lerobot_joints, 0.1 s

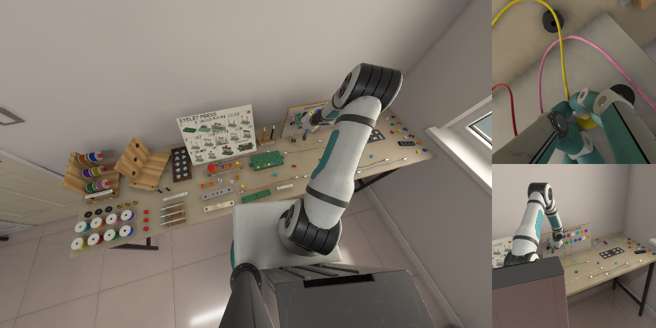R joints 27 48 99 73 20 -105, 679 -222 136, 54 9 -84, 83 15 54, 41, tips 0 28 100, 7 -4 145, 17 21 147, -21 22 146, -8 -4 145. Torso joints 789. Base. Camera 6 179 917, 48 -4 -88, -8 -100 0
{"j1.pos": 26.8, "j2.pos": 47.9, "j3.pos": 98.8, "j4.pos": 73.4, "j5.pos": 19.8, "j6.pos": -104.9, "grip.pos": 26, "thumb_x.pos": 0.0, "thumb_y.pos": 28.1, "thumb_z.pos": 100.2, "index_x.pos": 7.2, "index_y.pos": -3.8, "index_z.pos": 145.1, "middle_x.pos": 16.5, "middle_y.pos": 21.5, "middle_z.pos": 147.4, "ring_x.pos": -21.4, "ring_y.pos": 21.9, "ring_z.pos": 146.5, "little_x.pos": -7.7, "little_y.pos": -4.2, "little_z.pos": 145.2, "t1.pos": 789.1, "forward.pos": 0.0, "left.pos": 0.0, "turn_left.pos": 0.0}

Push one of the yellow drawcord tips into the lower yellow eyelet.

{"j1.pos": 26.4, "j2.pos": 48.1, "j3.pos": 97.9, "j4.pos": 72.6, "j5.pos": 19.9, "j6.pos": -103.9, "grip.pos": 27, "thumb_x.pos": 0.0, "thumb_y.pos": 27.9, "thumb_z.pos": 100.8, "index_x.pos": -9.7, "index_y.pos": 2.0, "index_z.pos": 133.1, "middle_x.pos": 16.3, "middle_y.pos": 23.3, "middle_z.pos": 147.9, "ring_x.pos": -19.2, "ring_y.pos": 26.5, "ring_z.pos": 147.5, "little_x.pos": 6.5, "little_y.pos": 2.2, "little_z.pos": 135.3, "t1.pos": 789.1, "forward.pos": 0.1, "left.pos": -0.1, "turn_left.pos": 0.0}
